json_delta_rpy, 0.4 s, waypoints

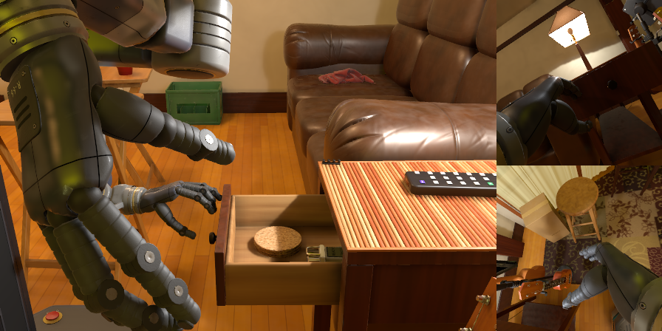R 416 -562 390, 71 25 -66, -18 -84 -51, 96, tips 15 -12 123, 21 106 124, 4 106 125, -13 107 122, -28 104 102. L 334 92 38, 78 -21 -58, -60 -2 -80, 58, tips 17 -10 125, 21 -83 125, 4 -83 125, -12 -105 122, -28 -104 102. Camera 452 -834 539, -1 93 -37, 100 1 -1

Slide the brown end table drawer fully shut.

{"right": {"position": {"x": 0.3, "y": -0.2, "z": -0.3}, "rotation": {"roll": 0.1, "pitch": 0.0, "yaw": 0.0}}, "left": {"position": {"x": 80.2, "y": 0.3, "z": -1.0}, "rotation": {"roll": -0.1, "pitch": 0.2, "yaw": 0.0}, "grip": 0.60, "thumb": {"thumb_x": -0.1, "thumb_y": -0.2, "thumb_z": 0.0}, "index": {"index_x": 0.0, "index_y": -0.6, "index_z": 0.0}, "middle": {"middle_x": -0.6, "middle_y": -0.7, "middle_z": -0.2}, "ring": {"ring_x": -0.3, "ring_y": -1.7, "ring_z": -0.2}}}
